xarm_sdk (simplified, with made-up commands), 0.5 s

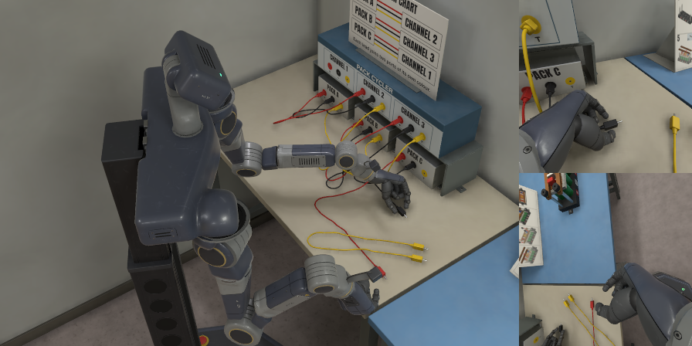R 423 -211 1030, 52 73 -44, 18 -59 -78, 13, tips 15 27 124, 15 67 125, 6 43 74, -10 41 66, -22 39 60. L 605 170 869, 20 -55 -81, -94 -35 0, 14, tips 15 -27 124, 15 -67 126, 6 -44 74, -10 -40 66, -21 -39 60. Base. Camera 138 -1082 2266, 3 73 -69, 99 -10 -6
right.set_servo_cartesian([422.7, -211.4, 1030.1, -119.0, -26.2, -21.8])
right.set_gripper_position(116)
right.move_thumb(15.4, 27.0, 124.2)
right.move_index(14.9, 67.3, 125.1)
right.move_middle(6.2, 43.1, 73.6)
right.move_ring(-10.0, 40.5, 65.7)
right.move_little(-21.5, 39.0, 59.6)
left.set_servo_cartesian([605.1, 170.1, 869.5, 179.7, -35.9, -69.5])
left.set_gripper_position(121)
left.move_thumb(14.9, -26.7, 124.4)
left.move_index(15.1, -67.2, 125.6)
left.move_middle(6.3, -43.6, 73.9)
left.move_ring(-9.7, -39.9, 66.1)
left.move_little(-21.5, -38.9, 59.8)
base.move(0.0, 0.0, 0.0)

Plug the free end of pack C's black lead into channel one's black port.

right.set_servo_cartesian([422.6, -211.2, 1030.1, -119.0, -26.2, -21.8])
right.set_gripper_position(117)
right.move_thumb(15.6, 26.8, 124.2)
right.move_index(14.8, 67.5, 125.1)
right.move_middle(6.1, 43.3, 73.9)
right.move_ring(-10.0, 40.6, 65.7)
right.move_little(-21.3, 38.9, 59.6)
left.set_servo_cartesian([605.9, 167.2, 862.7, 179.8, -35.9, -69.5])
left.set_gripper_position(84)
left.move_thumb(14.5, -30.8, 124.3)
left.move_index(15.2, -62.1, 125.6)
left.move_middle(6.2, -43.6, 73.7)
left.move_ring(-9.8, -39.8, 66.0)
left.move_little(-21.3, -38.8, 59.8)
